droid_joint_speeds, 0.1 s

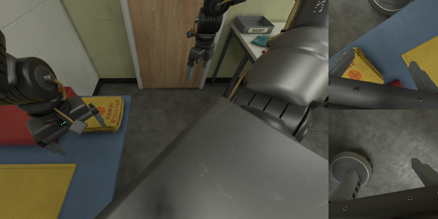R joints -12 121 -1 122 -62 18 129, 358 -525 961, 0 0 -100, 0 -100 0, 110. L joints 140 -8 -125 116 -32 29 -147, 390 -6 998, 0 0 -100, 0 100 0, 110. Torso joints 672. Base. Head -45 54. Camera 106 -53 1359, 41 -42 -81, -71 -70 0

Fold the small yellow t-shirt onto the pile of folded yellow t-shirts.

[-0.08, 0.02, 0.05, -0.03, 0.02, 0.01, 0.00, 0.00, -0.02, 0.00, -0.03, -0.03, 0.00, 0.01, -0.04, 0.00, 0.000, 0.049, 0.000, 0.00, 0.00, 0.00]
